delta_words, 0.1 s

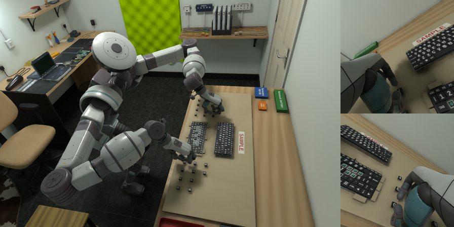R -36 927 700, 1 100 0, 94 -1 -33, 4, tips 24 40 133, 27 76 135, 9 54 93. L 161 929 1041, -1 100 0, -99 -1 15, 5, tips 24 -40 133, 27 -76 135, 8 -54 93. Camera 964, -7 65 76, 99 11 0

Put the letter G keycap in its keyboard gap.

R right 3 down 10 away 1 close 1t500500499i500500500m500500500 L right 3 down 9 near 1t500500500i500499500m500500500
